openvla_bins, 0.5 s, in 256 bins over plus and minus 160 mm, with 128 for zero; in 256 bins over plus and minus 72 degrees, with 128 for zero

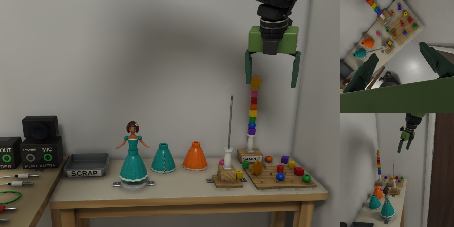R 267 -89 848, 13 82 56, 91 12 -39, 104. Base. Camera 465, 1 -96 -27

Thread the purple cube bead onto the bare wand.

128 164 138 128 128 128 255 128 128 128
